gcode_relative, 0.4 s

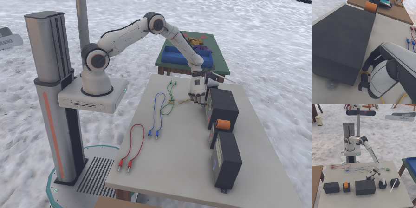R 685 257 37, 34 6 -94, -11 -99 -10, 0, tips 22 53 154, 27 80 157, 9 64 88, -14 62 79, -32 59 72. Base. Camera 459 -956 716, -7 86 -51, 99 12 8

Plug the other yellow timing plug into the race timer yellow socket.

G91 G1 X-0.2 Y-0.1 Z0.3 A0.0 B0.0 C0.0 S2.1
M100 (thumb) -3.2 -11.2 3.4
M100 (index) -2.1 11.2 4.7
M100 (base) -0.4 0.0 0.0
